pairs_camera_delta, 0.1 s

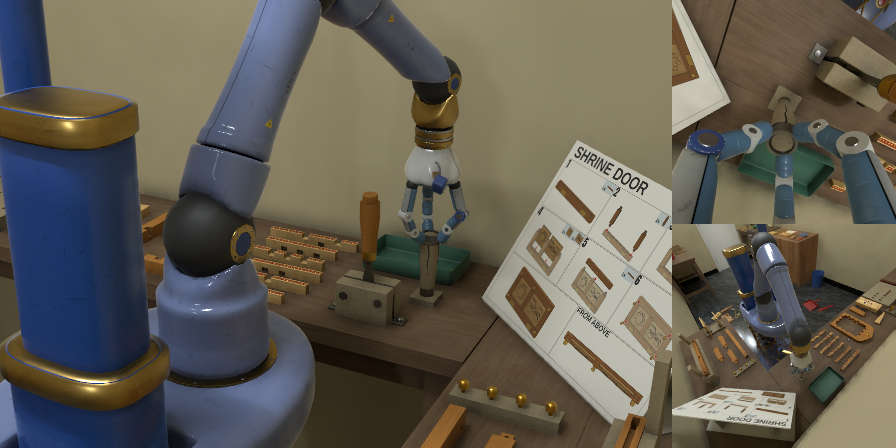R 151 14 1547, 0 92 38, -87 -19 45, 24, tips 0 -21 146, 16 8 146, -18 11 146. Base. Camera 723, 1 -92 -38

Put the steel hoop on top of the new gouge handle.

position x=+0 y=-10 z=-4 grip=-14 thumb thumb_x=+0 thumb_y=+12 thumb_z=-6 index index_x=-16 index_y=-9 index_z=-9 middle middle_x=+16 middle_y=-10 middle_z=-9 | base forward=+0 left=+0 turn_left=+0.0
